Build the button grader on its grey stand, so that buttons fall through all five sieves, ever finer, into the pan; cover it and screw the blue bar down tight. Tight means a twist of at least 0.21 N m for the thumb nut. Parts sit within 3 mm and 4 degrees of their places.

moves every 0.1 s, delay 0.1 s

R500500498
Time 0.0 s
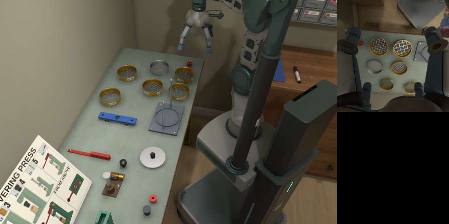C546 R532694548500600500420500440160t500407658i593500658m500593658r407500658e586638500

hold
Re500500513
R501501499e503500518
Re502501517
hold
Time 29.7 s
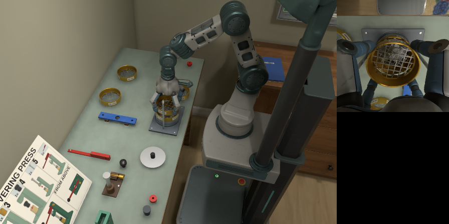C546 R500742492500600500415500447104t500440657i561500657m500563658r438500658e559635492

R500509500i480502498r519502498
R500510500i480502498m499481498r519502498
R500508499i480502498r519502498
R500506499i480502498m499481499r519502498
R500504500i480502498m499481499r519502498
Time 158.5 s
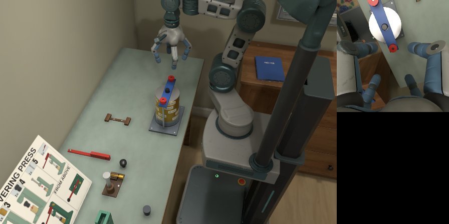C546 R503691510500600500482500598089t500446657i554500658m500554657r446500657e573631491

done
